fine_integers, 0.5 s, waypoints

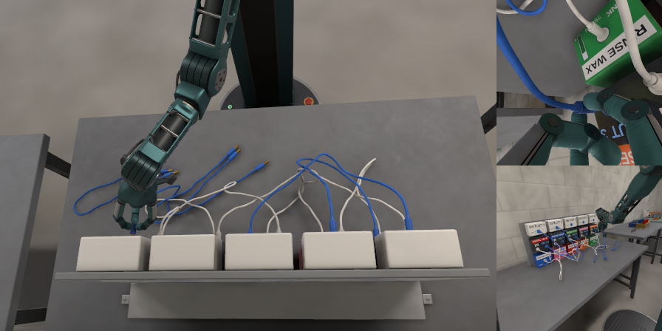R 608 -326 928, 56 -36 -75, 83 23 51, 21, tips 0 29 106, 12 7 152, -11 7 152. Base. Camera 769 67 1799, -33 -10 -94, 1 99 -11
60848,-32555,92757,16000,18168,1418,2110,0,2938,10592,1213,700,15208,-1140,658,15221,0,0,0

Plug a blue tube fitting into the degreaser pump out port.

61353,-32425,92574,15832,18436,3024,640,0,2929,10599,-801,-450,13909,801,-508,14053,-9,0,1
